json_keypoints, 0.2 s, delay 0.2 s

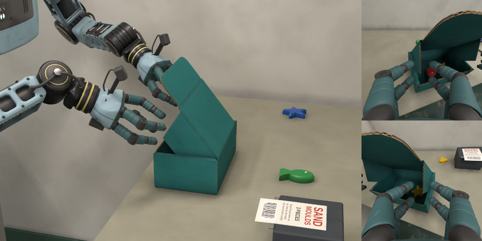R 457 -53 918, 82 33 -47, 31 -94 -13, 30, tips 19 -23 131, 19 23 131, -19 23 131, -19 -23 131. L 457 156 918, 82 -33 -47, -31 -94 13, 29, tips 19 23 131, 19 -23 131, -19 -23 131, -19 22 131. Base. Camera 787 -1004 1346, -26 89 -38, 96 27 -1
{"right": {"points": [358.6, -92.4, 974.5, 449.2, -29.1, 921.5, 464.4, -75.9, 915.0], "thumb": [18.6, -22.9, 131.1], "index": [18.6, 23.0, 131.0], "middle": [-18.6, 22.8, 130.8], "ring": [-18.6, -23.1, 130.8]}, "left": {"points": [358.7, 196.1, 974.0, 449.1, 132.7, 920.9, 464.3, 179.1, 914.4], "thumb": [18.7, 22.8, 130.8], "index": [18.6, -22.7, 131.1], "middle": [-18.6, -23.1, 130.9], "ring": [-18.6, 22.5, 130.9]}, "base": [0.0, 0.0, 0.000]}

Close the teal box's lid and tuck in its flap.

{"right": {"points": [357.3, -92.7, 976.3, 445.9, -27.4, 922.7, 462.3, -72.3, 916.8], "thumb": [18.6, -22.2, 131.1], "index": [18.6, 21.0, 131.0], "middle": [-18.6, 21.8, 130.8], "ring": [-18.6, -22.1, 130.8]}, "left": {"points": [363.1, 202.8, 984.3, 453.2, 140.7, 929.1, 468.1, 187.9, 922.9], "thumb": [18.7, 22.8, 131.1], "index": [18.6, -22.6, 131.3], "middle": [-18.6, -22.7, 130.7], "ring": [-18.6, 22.8, 131.0]}}
